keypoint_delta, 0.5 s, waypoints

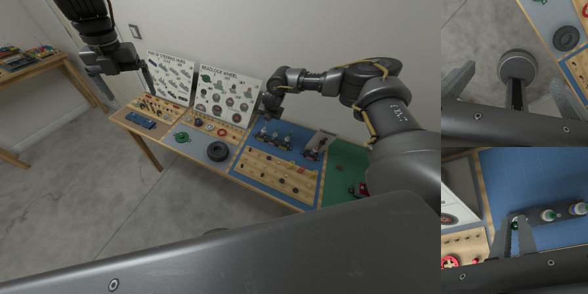R 259 561 589, 21 90 38, 88 0 -47, 11. L -264 263 384, 0 100 0, 98 0 20, 110. Base. Camera 723, 0 81 58, 100 0 0

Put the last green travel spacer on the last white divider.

R498526502504499497496499502 L500500500 B500500500
